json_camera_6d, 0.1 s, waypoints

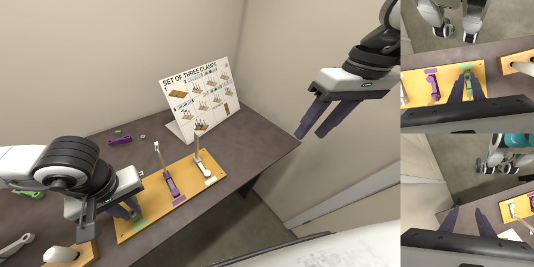R 301 -1 378, 0 69 72, -100 5 -6, 50. L -194 222 392, 0 70 71, -84 38 -37, 20. Base. Camera 1338, 0 -70 -72
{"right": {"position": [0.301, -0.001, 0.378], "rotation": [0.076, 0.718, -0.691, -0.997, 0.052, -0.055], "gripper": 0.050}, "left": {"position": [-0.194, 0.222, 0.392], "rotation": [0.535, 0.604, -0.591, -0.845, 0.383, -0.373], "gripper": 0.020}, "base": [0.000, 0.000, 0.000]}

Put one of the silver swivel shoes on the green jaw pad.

{"right": {"position": [0.301, -0.001, 0.378], "rotation": [0.076, 0.718, -0.691, -0.997, 0.052, -0.055], "gripper": 0.050}, "left": {"position": [-0.194, 0.221, 0.392], "rotation": [0.538, 0.604, -0.588, -0.843, 0.384, -0.376], "gripper": 0.000}, "base": [0.000, 0.000, 0.000]}
